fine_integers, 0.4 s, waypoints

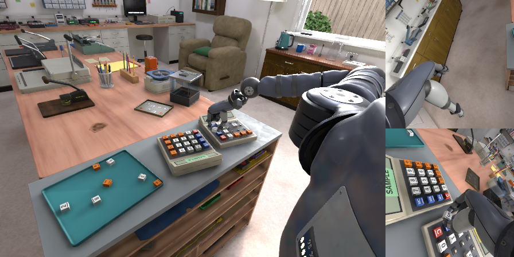R 272 -599 75, 0 0 -100, 97 -23 0, 7, tips 15 31 124, 15 62 125, 7 45 63, -10 42 56, -22 42 51. L 503 197 294, 0 0 -100, -100 0 0, 96, tips 15 12 123, 21 -106 124, 4 -106 125, -13 -107 122, -28 -104 102. Base. Camera 255 123 534, 13 -83 -55, -98 -19 6
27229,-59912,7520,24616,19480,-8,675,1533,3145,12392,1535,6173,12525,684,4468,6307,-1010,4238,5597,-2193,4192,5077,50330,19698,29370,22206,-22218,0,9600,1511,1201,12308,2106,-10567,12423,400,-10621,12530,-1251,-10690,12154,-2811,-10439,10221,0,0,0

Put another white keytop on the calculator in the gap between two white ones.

24076,-64839,7558,27890,14372,29,0,1591,4429,12027,1724,4947,12146,679,4418,6330,-1022,4259,5583,-2136,4143,5106,50340,19702,29372,22205,-22219,2,9600,1511,1201,12308,2106,-10567,12423,401,-10621,12530,-1251,-10690,12154,-2811,-10439,10221,12,1,1
